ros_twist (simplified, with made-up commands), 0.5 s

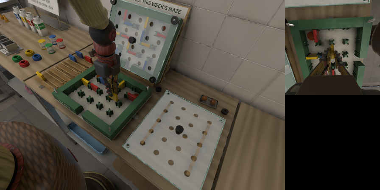R 474 92 953, -1 -1 -100, -99 -13 1, 12. Base. Camera 220 -294 1453, 51 41 -76, 67 -74 5

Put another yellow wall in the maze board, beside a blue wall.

twist: {linear: {x: 0.000, y: 0.000, z: -0.054}, angular: {x: 0.00, y: 0.00, z: 0.00}}
gripper: {position: 0.009}
cmd_vel: {linear: {x: 0.000, y: 0.000}, angular: {z: 0.000}}
